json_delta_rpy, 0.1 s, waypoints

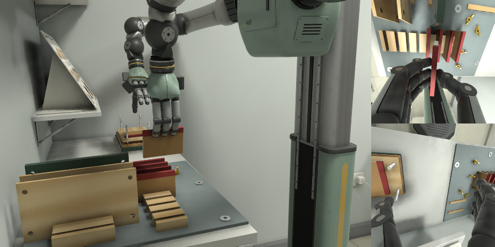R 454 -308 1050, 0 33 -95, -15 93 32, 126, tips 0 -84 140, 23 82 142, 0 82 142, -23 82 142. L 467 125 1054, 0 -13 -99, 2 -99 13, 3, tips 0 12 144, 23 -9 146, 0 -9 147, -23 -8 146. Base. Camera 640 908 1236, -28 -94 -21, -96 29 -3

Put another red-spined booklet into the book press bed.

{"right": {"position": {"x": 1.2, "y": 72.8, "z": 20.0}, "rotation": {"roll": 3.1, "pitch": 18.6, "yaw": -36.6}, "thumb": {"thumb_x": 0.0, "thumb_y": -0.6, "thumb_z": 0.0}, "index": {"index_x": 0.0, "index_y": -0.6, "index_z": 0.4}, "middle": {"middle_x": 0.0, "middle_y": -0.6, "middle_z": 0.7}, "ring": {"ring_x": 0.0, "ring_y": -0.6, "ring_z": -0.1}}, "left": {"position": {"x": -7.0, "y": -91.9, "z": 10.0}, "rotation": {"roll": -16.1, "pitch": -0.1, "yaw": -0.1}, "grip": 0.00, "thumb": {"thumb_x": 0.0, "thumb_y": -24.3, "thumb_z": -13.3}, "index": {"index_x": 0.0, "index_y": 12.4, "index_z": -5.7}, "middle": {"middle_x": 0.0, "middle_y": 14.7, "middle_z": -6.1}, "ring": {"ring_x": 0.0, "ring_y": 13.6, "ring_z": -6.0}}, "base": {"forward": -0.2, "left": 0.0, "turn_left": 0.0}}
